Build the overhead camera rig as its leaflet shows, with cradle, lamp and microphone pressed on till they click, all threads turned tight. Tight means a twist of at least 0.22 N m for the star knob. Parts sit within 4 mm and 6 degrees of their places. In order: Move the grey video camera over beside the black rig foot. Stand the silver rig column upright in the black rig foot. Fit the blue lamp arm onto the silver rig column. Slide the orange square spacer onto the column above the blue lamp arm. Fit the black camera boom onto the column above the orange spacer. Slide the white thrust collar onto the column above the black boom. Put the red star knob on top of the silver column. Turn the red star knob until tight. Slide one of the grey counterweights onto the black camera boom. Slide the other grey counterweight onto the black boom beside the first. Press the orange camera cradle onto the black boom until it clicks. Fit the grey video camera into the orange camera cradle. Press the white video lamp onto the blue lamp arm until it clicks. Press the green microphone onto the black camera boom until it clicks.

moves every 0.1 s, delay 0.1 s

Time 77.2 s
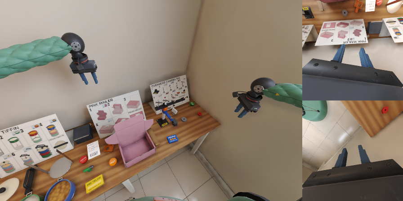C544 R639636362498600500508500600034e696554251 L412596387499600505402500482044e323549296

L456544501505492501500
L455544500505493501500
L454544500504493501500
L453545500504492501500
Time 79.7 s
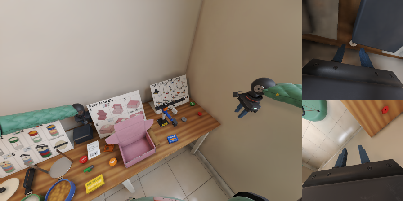C543 R640636363498600500508500600034e697554252 L364701393490598518412500453044e321583284

hold
hold
hold
L499498498
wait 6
L499500499
L498501499
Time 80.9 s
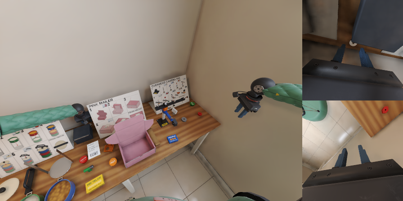C543 R640636363498600500508500600034e697554252 L364701393490598518412500453044e321583284

L498506500501500500500e504502507
L497511501
L497515502501500501500
L496517502501500501500
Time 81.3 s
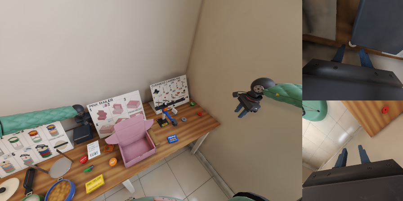C543 R640636363498600500508500600034e697554252 L363704393490598519412500453044e322583285

L497518503
L498516502
L498512502
L499507501
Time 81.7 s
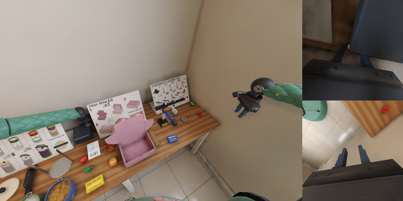C544 R640637362498600500508500600034e697554252 L362712395489597520412500453044e324588287

L499503500
L499501499
hold
hold
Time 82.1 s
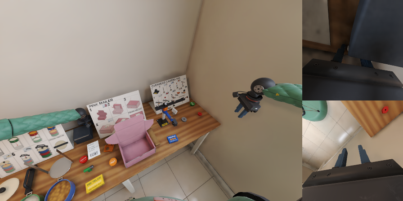C544 R640637362498600500508500600034e697554252 L361714395489597520412500453044e325589288

L500499499500500500460
L500499499500500500460
L500499499500500500460
L500499499500500500462
hold
